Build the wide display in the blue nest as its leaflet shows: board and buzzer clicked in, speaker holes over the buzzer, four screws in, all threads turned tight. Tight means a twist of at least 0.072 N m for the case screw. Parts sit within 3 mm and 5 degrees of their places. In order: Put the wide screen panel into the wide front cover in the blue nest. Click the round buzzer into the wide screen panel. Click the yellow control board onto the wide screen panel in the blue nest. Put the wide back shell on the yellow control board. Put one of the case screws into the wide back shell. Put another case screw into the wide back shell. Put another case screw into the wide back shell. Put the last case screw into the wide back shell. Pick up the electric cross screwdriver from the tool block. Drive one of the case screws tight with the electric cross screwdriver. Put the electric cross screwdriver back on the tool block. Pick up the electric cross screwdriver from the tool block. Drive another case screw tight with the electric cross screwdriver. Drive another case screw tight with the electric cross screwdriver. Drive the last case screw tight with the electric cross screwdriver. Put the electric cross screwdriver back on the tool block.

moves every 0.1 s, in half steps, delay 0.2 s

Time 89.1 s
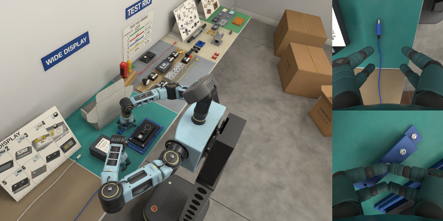C548 R470821497500600500596500526000t519492608i519508607m481507608r481494608e540762530 L469804419500600500588500453047t519532631i519468631m481468631r481532631e475732345

R506468500500498500500
R513456500500494500500
R527446501500484500500t500502499i500497499r500502499
R548436501500472500500e523486531
R579432503501456498500m500498499
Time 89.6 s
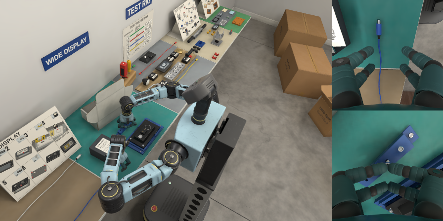C548 R471817497500600500596500527000t519492608i519508608m481507608r481494608e540760531 L469804419500600500588500453047t519532631i519468631m481468631r481532631e475732345

R611436504501440498500
R640452503501428498500
R661470504501422498500
R670494503501420496500
R670514503499420496500
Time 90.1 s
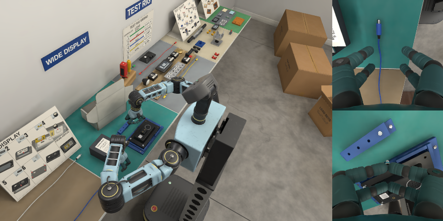C548 R487805497499600501583501556000t519492608i519508608m481507608r481494608e550757541 L469804419500600500588500453047t519532631i519468631m481468631r481532631e475732345

R654532501499426496500
R630542502499436496500
R595544500499452496500
R561536500499468496500
R534524499499482497500
